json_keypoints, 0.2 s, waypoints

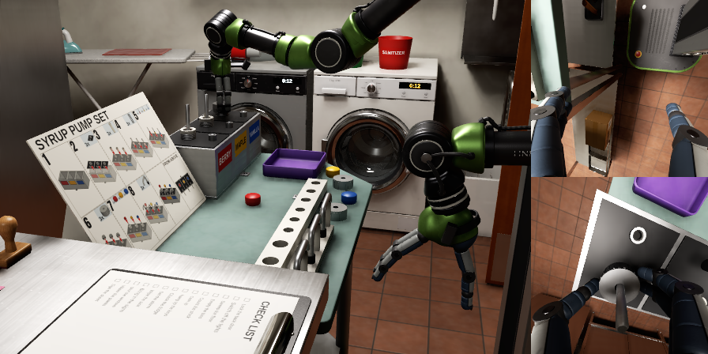R 698 -484 964, -1 1 -100, -41 91 2, 50, tips 0 -34 144, 12 33 146, -12 34 146. L 130 218 846, 25 0 -97, -97 3 -25, 126, tips 0 75 145, 12 -74 147, -12 -74 147. Base. Camera 181 1076 1340, 23 -91 -34, -97 -24 -1
{"right": {"points": [699.2, -485.5, 1084.3, 712.4, -515.8, 963.7, 683.7, -452.0, 964.9], "thumb": [0.0, -34.0, 144.1], "index": [11.5, 32.6, 146.0], "middle": [-11.5, 33.6, 146.3]}, "left": {"points": [99.4, 218.1, 962.4, 59.0, 220.1, 827.8, 200.4, 216.1, 864.7], "thumb": [0.0, 75.2, 145.4], "index": [11.5, -74.0, 146.6], "middle": [-11.5, -74.0, 146.6]}, "base": [0.0, 0.0, 0.000]}

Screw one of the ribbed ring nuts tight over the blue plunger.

{"right": {"points": [698.9, -484.6, 1084.2, 723.0, -505.6, 964.2, 675.3, -463.7, 964.1], "thumb": [0.0, -29.0, 145.1], "index": [11.5, 29.6, 146.0], "middle": [-11.5, 29.6, 146.2]}, "left": {"points": [99.8, 218.3, 962.2, 59.4, 220.2, 827.7, 200.7, 216.2, 864.5], "index": [11.5, -74.1, 146.5], "middle": [-11.5, -74.1, 146.5]}, "base": [0.0, 0.1, 0.000]}
